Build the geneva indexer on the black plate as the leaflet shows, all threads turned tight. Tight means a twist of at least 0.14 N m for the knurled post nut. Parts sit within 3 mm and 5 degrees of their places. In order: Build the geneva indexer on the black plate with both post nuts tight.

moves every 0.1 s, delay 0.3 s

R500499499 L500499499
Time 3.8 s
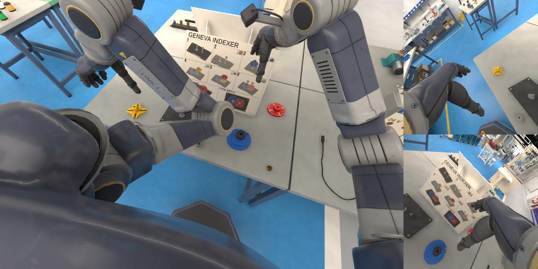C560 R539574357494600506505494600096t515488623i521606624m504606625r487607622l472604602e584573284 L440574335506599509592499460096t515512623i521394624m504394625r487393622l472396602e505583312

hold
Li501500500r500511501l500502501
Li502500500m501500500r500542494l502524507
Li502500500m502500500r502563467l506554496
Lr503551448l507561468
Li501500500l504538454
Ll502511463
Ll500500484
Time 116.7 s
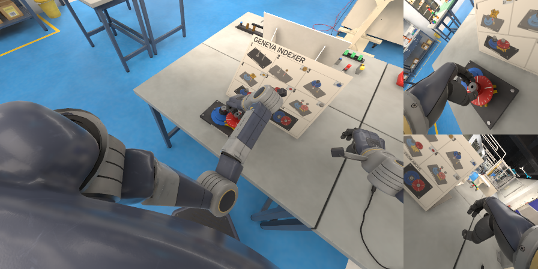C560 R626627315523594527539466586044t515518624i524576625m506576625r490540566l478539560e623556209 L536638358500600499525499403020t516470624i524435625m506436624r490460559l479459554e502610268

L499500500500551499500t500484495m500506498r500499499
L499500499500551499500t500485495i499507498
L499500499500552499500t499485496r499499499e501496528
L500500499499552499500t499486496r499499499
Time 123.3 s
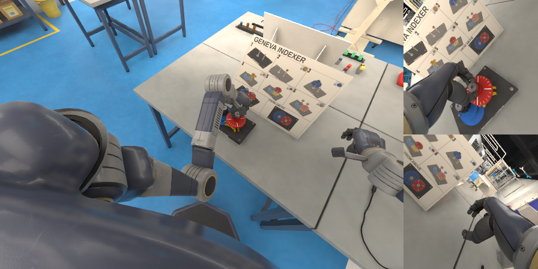C560 R626627315523594527539466586044t515518624i524576625m506576625r490540566l478539560e623556208 L536638358500600500406500466021t514471624i524435625m506435625r490459556l478459551e495612285

L499499499499551499500m500504499e502471543
L499499499500547500500t501487497
L499499499500541500500m500505499
L498499499500524499500
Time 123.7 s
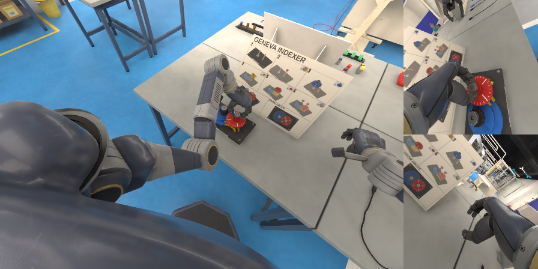C560 R626627315523594527539466586044t515518624i524576625m506576625r490540566l478539560e623556208 L536638358500600500410500543021t514472624i523436625m506436625r490457556l478459551e496602304

hold
L499499498500501500500t501489497m500505498
Lt501490497
Lt501491497i500503499m500504498
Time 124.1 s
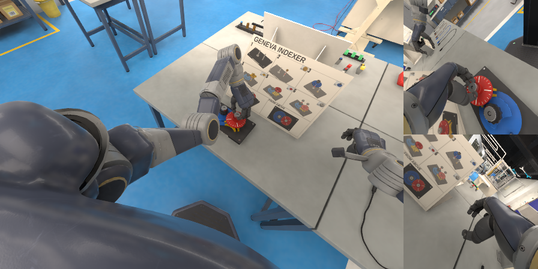C560 R626627315522594527539466586044t515518624i524576625m506576625r490540566l478539560e623556208 L535637358500600500440500580021t514471624i523435625m506436625r490457556l478459551e495595312

Lt500493498i500502499m500503499
Lt500497500i500501500m500501500
L499499499500498500500t500501500i500499500m500499500
L499499499500495500500t500502500i500498500m500498500
L499500499500490500500t500503500i500496500m500496500
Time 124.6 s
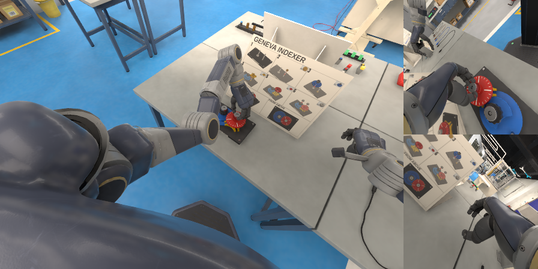C560 R626627315523594527539466586044t515518624i524576625m506576625r490540566l478539560e623556208 L536637358500600500441500581022t514473624i524435625m506436625r490457556l478459551e495595312

L499500499500477500500t500503500i500495500m500495500
L499500499500463500500i500498500
L498500499500454500500t501502500i500499500r500501502l500501502e502526463
L498499500501450500500t501501500i500499500r500502506l501502505
